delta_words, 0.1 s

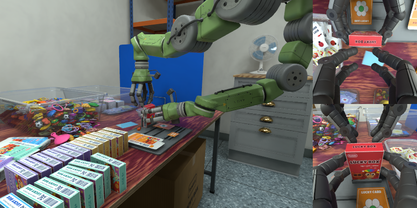R -26 211 804, -81 26 52, 54 0 84, 59, tips 18 -37 146, 18 38 146, -18 38 146, -18 -37 146. L -61 164 827, 1 100 -1, -54 0 -84, 27, tips 18 22 147, 18 -22 147, -18 -22 147, -18 22 147. Base. Camera 269, 0 20 98, 100 -1 0

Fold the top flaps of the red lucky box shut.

R right 0 close 15t500503500i500496500m500496500r500504500 L up 2 near 1t500500500i500500500m500500500r500500500 B500500500
